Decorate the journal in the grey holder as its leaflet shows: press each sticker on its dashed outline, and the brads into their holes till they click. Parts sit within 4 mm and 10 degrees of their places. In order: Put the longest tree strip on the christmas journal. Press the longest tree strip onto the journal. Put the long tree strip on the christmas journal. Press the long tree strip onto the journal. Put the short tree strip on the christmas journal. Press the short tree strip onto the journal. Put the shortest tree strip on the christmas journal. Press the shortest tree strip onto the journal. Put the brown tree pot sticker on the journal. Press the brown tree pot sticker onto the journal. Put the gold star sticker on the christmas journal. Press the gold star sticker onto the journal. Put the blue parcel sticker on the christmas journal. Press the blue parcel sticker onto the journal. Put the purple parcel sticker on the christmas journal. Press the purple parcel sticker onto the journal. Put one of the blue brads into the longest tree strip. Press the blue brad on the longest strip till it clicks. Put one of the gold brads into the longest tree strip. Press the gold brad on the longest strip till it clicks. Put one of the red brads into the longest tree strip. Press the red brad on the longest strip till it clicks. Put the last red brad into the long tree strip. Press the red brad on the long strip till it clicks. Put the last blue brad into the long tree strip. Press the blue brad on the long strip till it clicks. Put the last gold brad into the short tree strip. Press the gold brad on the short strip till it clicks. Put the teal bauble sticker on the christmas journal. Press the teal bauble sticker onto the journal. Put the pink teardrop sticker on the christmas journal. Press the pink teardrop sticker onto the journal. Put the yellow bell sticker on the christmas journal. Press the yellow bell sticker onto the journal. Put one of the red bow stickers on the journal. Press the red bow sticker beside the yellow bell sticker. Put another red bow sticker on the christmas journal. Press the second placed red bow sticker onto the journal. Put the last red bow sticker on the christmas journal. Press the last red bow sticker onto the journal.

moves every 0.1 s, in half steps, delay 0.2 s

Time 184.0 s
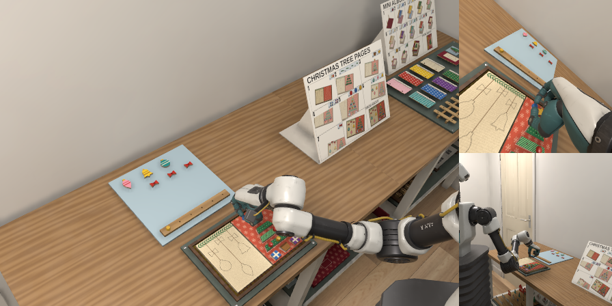C545 R534735420502600498434502575002t518534607i518557608m507545563r490543556l478542551e628713395

R541528486498500499500
R517526492t500505498i501495498
R502518497t500503498i501497498m500499501r500499501l501499501
R498510499m500499502r500499502l501499502
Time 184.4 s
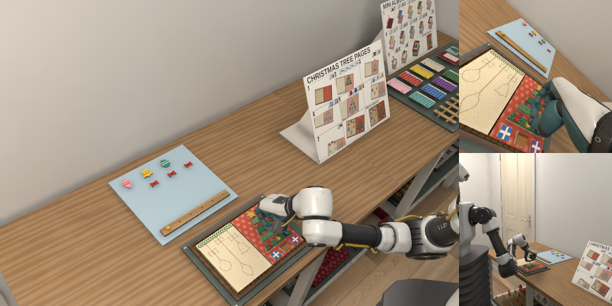C545 R547739416502600497434504575002t518534607i518557608m507545563r490543556l478542551e640712395

Rm500499503
R501500498r500499502
hold
hold
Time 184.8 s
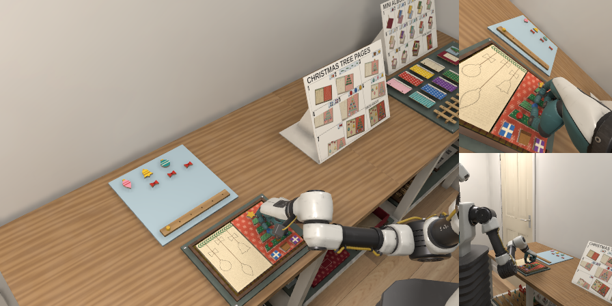C545 R547742416502600497434504575002t518534606i519557608m507544565r490542558l478541553e640712394

hold
hold
hold
R497498498t500503499m500500501l500499501
R495500497
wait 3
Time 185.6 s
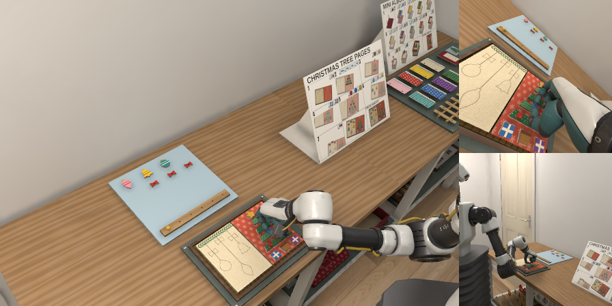C545 R546742416502600497434504575002t517534606i519557608m507544567r490541559l478540554e639713393

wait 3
R498498496
R496502495
R493504493
R495506494
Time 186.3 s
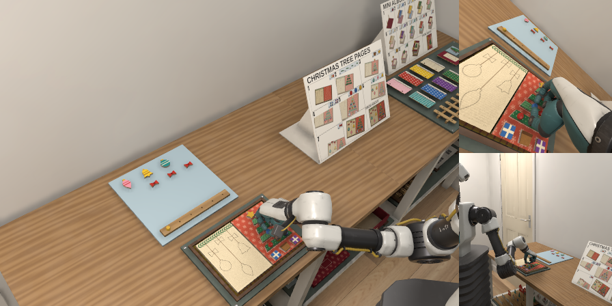C545 R546742416502600497434504575002t517534606i519557608m507544567r490541559l478540554e639713393

R498506496
R499506497
R501506498
R498506499
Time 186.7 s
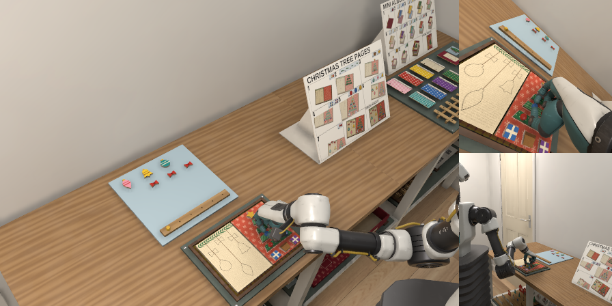C545 R545744415502600497434504575002t517534606i519557608m507544567r490541559l478540554e639714391

R498506499
R499498497t501504498i500496498
Rm500500499l501501500
Rr500501499l501501499
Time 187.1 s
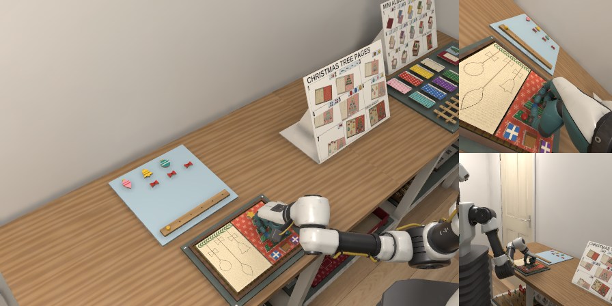C545 R545745415502600497434504575002t517534607i519557607m507544567r490541559l478540554e639714390

hold
hold
hold
R498498499t501503499i501497499m500500499
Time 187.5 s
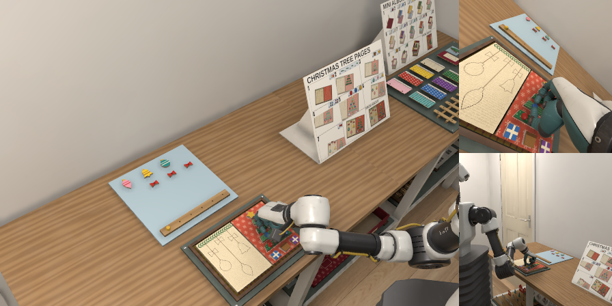C545 R545745415502600497434504575002t518534607i519557607m507544566r490542558l479541553e639714390

Rt500501500i500499500
Rt500499500i500501500m500500501
Rt500497500i500503500m500500501
Rt500495500i499505500
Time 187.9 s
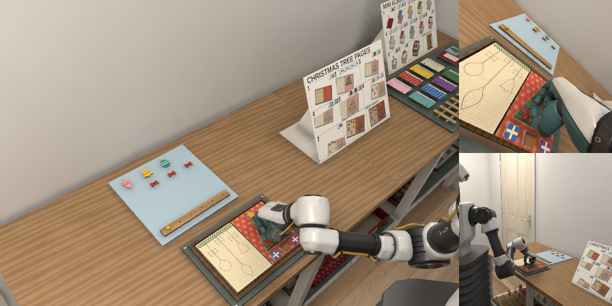C545 R545745415502600497434504575002t518533607i519557607m507544565r490542558l479541553e639714391

hold
Rt499500500i499503500m500500503r500500502l500499502
Ri500502500m500499505l500500503
R499496497m499500506r500497504l500499503
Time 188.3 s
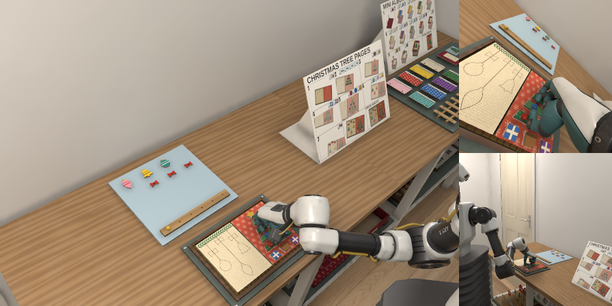C545 R545745415502600497434504575009t518529607i518562608m507544566r490542558l479541553e639714391

R498488499r500498504l500500503
R497480501m500500503r500499505
R492482509m500500502r500500502l500500502
R486492517r500500502
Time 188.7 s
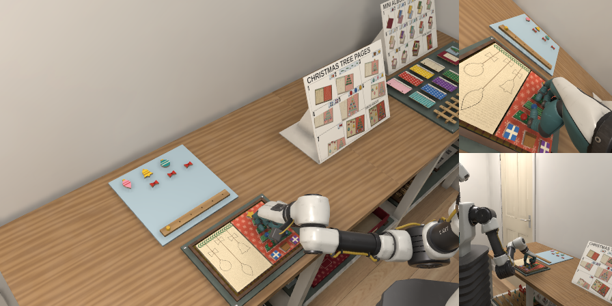C545 R545744415502600497434504575008t517530607i518563608m506544572r490540563l479540557e639714391

R487500515
R494506505l500499501
R499510497
R503512495
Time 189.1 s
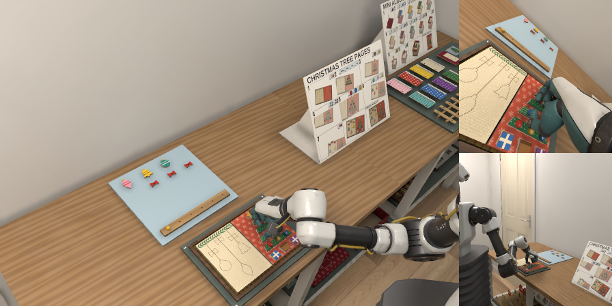C545 R543743418502600497434504575008t517530607i518563608m506544574r490540566l478540559e636713394

R503514495
R503518495t501499501
R502518497t501498502
R501516498499500497500
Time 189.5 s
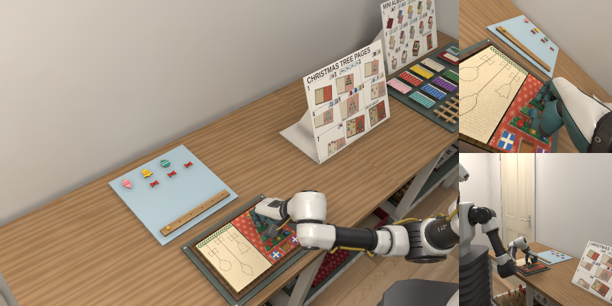C545 R543744417502600497434503575006t517532604i518563608m506544574r490540566l478539559e637713393

R501514498t502497504
Rt502496504
Rt502496505
R500508500t502495505
R497500501t502495506
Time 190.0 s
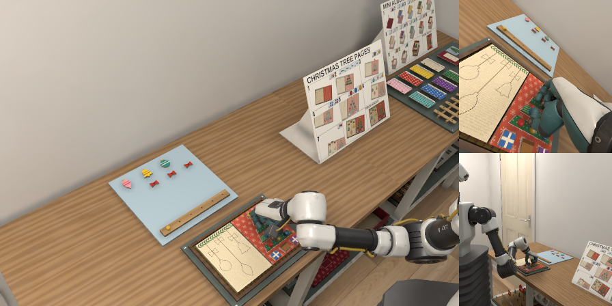C545 R544744417502600497434504575006t517532603i518563608m506544574r490540566l478539559e637713393

R496484499t501493507i499502500
R495460497t501493506
R477446494i500501500
R439450497502500501500t499502498
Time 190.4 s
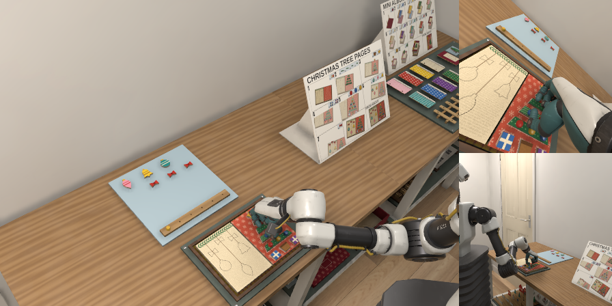C545 R543743418503600496434505575012t518527609i518565608m506544574r490540566l478539559e636713395

R405468501502500501500t499504496
R387486503
R382494502502498501500
R384498501503498502500
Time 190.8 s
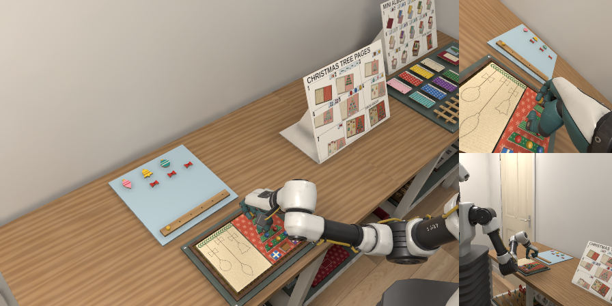C545 R530735418502600497434504575012t518528607i518565608m506544574r490540566l478539559e616715389

R385498502
R385498502503500502500
R384496503
R384498503503500502500
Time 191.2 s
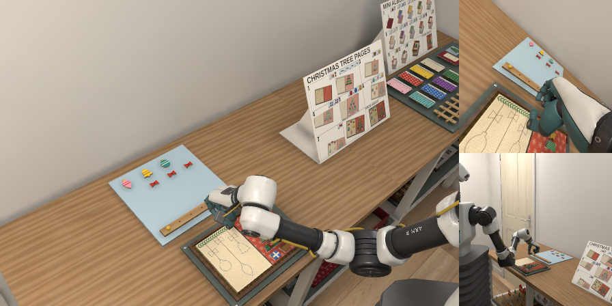C545 R506735419502600498434503575011t518528607i518565608m506544574r490540566l478539559e593710381

R398504504
R420516501502500504500
R448524501502500504500
R477526501
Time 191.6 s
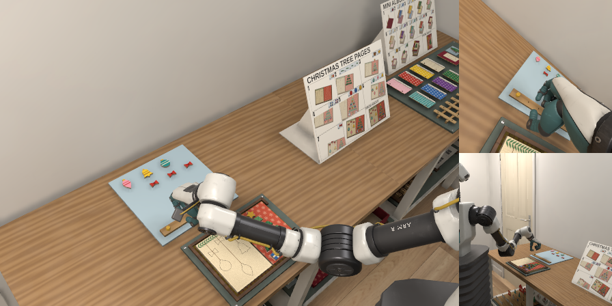C545 R484736420502600499433502575011t518528607i518565608m506544574r490540566l478539559e574699378

R496520502
R503510499
hold
hold
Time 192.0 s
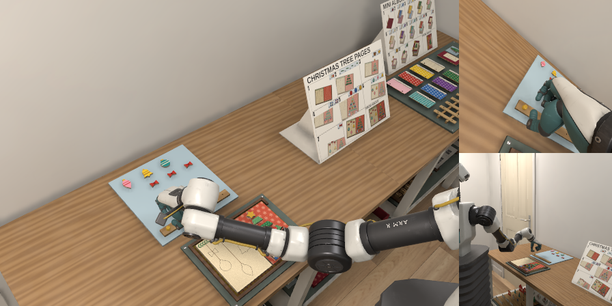C545 R479741420501600500433501574011t518528607i518565608m506544574r490540566l478539559e572698377

R501498498
hold
hold
hold
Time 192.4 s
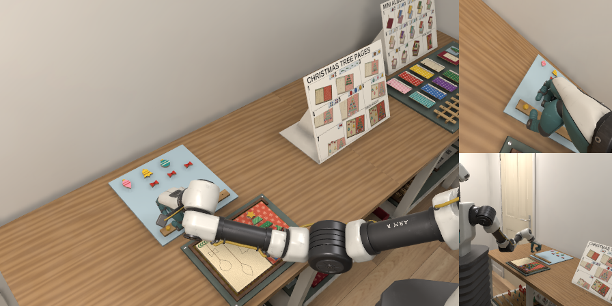C545 R479741420501600500433501575011t518528607i518565608m506544574r490540566l478539559e572698377

hold
R504494498
R506494499
hold
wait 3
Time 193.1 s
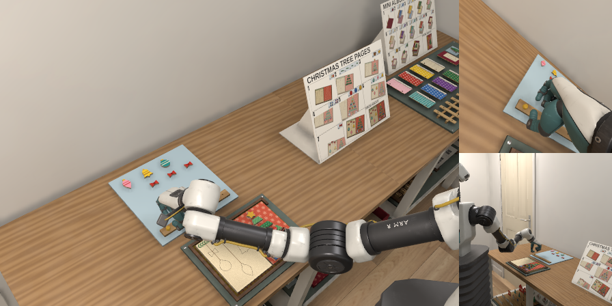C545 R479741420500600500433500575011t518528607i518565608m506544574r490540566l478539559e572698377

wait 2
R496506492
R490516486
R490522486
R494522491
R499520494
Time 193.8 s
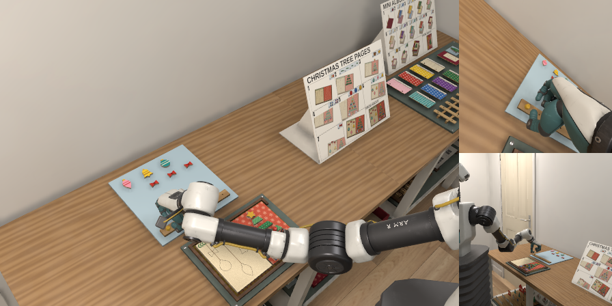C545 R478744419501600500433501574011t518528607i518565608m506544574r490540566l478539559e571697376

R502516497
hold
hold
hold
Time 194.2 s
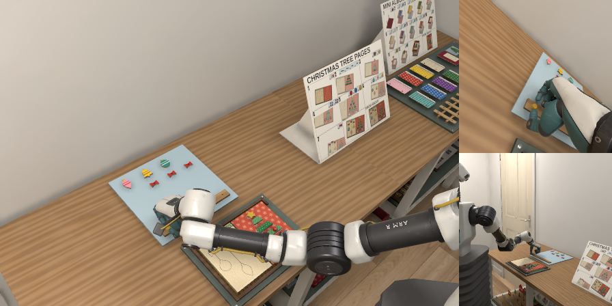C545 R477747418501600500433501574011t518528607i518565608m506544574r490540566l478539559e571697375

Rt500504500i500495500
hold
Ri501495500
Rt500502500i501495500
Rt500502500i501495500
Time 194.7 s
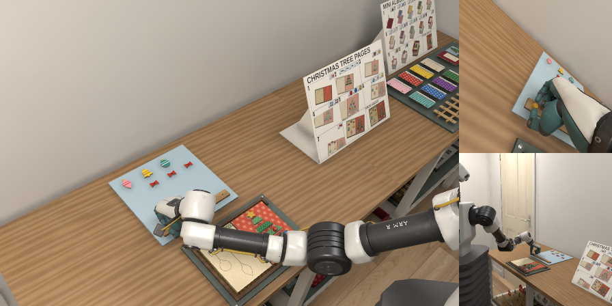C545 R478748418501600500433501575006t518532607i518561608m506544574r490540566l478539559e571697375

Rt500502500i500495500
Rt500499499i500499499
Rt500502498i500497498m500500499r500500499l501500499
Rt501505497i501495497m500500497r500500497l501500497
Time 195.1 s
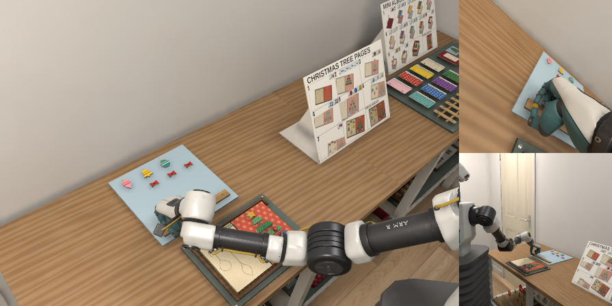C545 R478748418501600500433501575002t518533607i519557609m506544574r490540566l478539559e571697375

Ri501495497
Rt500506498i501493497m500500497r500500497l501500497
Rt500504499i501495498m500500497r500500497
R501498498t500502499i501496498m500500497l500500498
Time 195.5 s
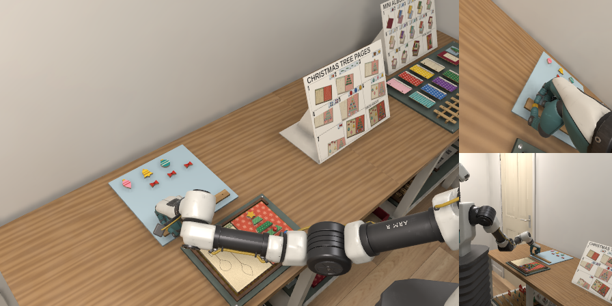C545 R478748418501600500433501575002t518534606i519557608m506544572r491540564l479539557e571697375

Rm500500497r499501498l500501498
Rm500500497
R501496498t500503498i501495497r500501498l500501499
R501490498t500504498m500501498r500501498l500501499
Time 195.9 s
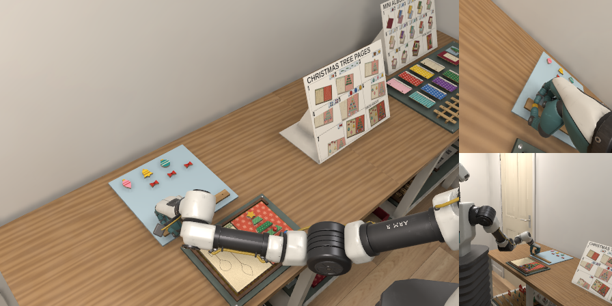C545 R478748418501600500433501575002t518534606i519557608m506544567r490540560l479540554e571697375

R501478498t500505498i501494497m500501498r500501498l500501498
R504456498t500503499i500496498
R511440498t500502499r500501499l501500500
R538438501m500499501r500501501l500499501
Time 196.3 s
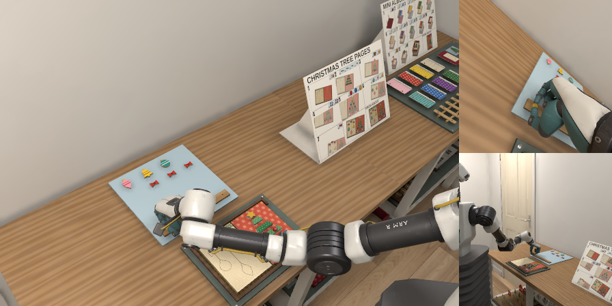C545 R477746418501600500433501575002t518534606i519557608m506545565r490541558l479541552e571697375

R567446504m500499502l500499502
R593466505498500499500
R605484506t500503498i501495497l500501500
R609496506t500504498i501494497m500501499r500500498l500501499
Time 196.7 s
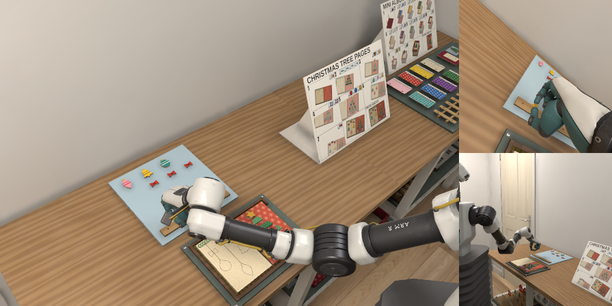C545 R486735419500600500433500575002t518534606i518557608m506544566r490542559l478540553e581704378

R609498506499500497500t500505498m500501498l500501498
R609498506498502496500i501493496m500501498r499501498
R609498506m500500498
R611496508t501506497m500500499
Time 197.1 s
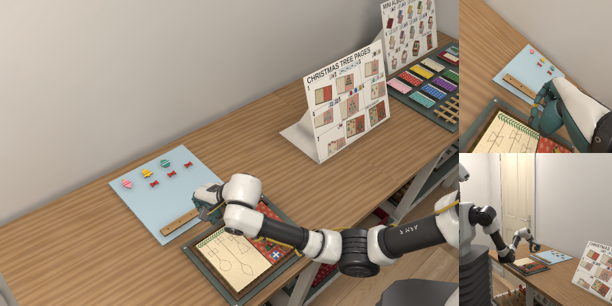C545 R508734421501600499433501575002t517534606i518557608m506545564r490542557l478542552e600712385

R611498508498500499500r500500499
R610498509497500498500
R606502507
R583516503
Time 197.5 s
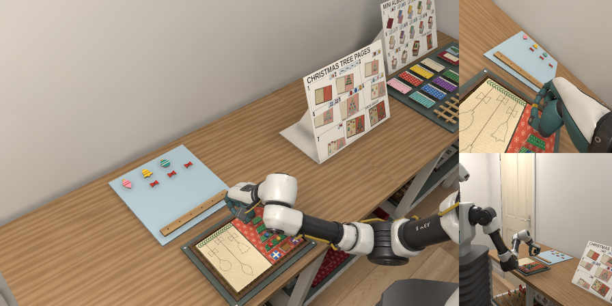C545 R530734422501600498434502575002t518534606i518557608m506545563r490543556l478542551e624712397

R553532500
R526532498t500505498i501494496
R508524498499500497500t500502499i501496497
R500514500m500500501r500500501l501500501
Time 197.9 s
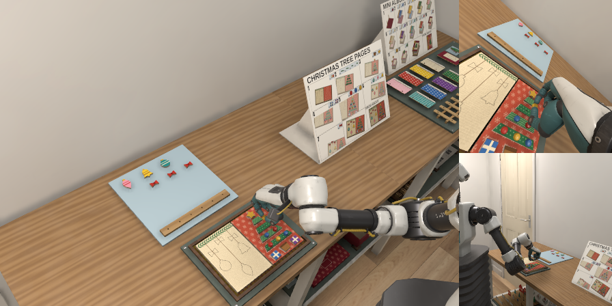C545 R545739423502600497434503575002t518534606i518557608m506545563r490543556l478542551e640706405

R498506499i501496498m500500502r500499502l501499502
Rm500499503r500499502
Rr500499502
hold
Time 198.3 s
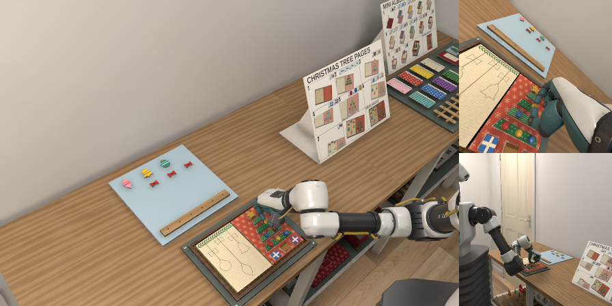C545 R545741424503600497434504575002t518534607i519557608m506545564r490542557l478541552e640707405

hold
hold
R498498499
R497500498
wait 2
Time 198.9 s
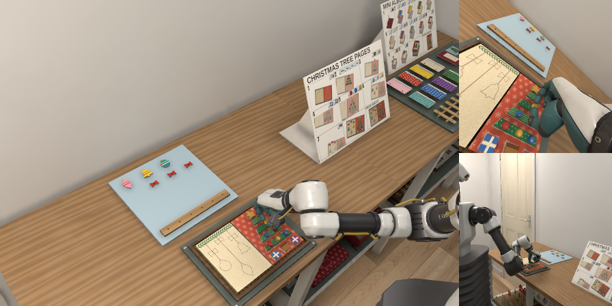C545 R545742424503600497434504575002t518534607i519557608m506544566r490542559l479541553e640707404

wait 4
R498498496
R495502494
R493506493
R495506494
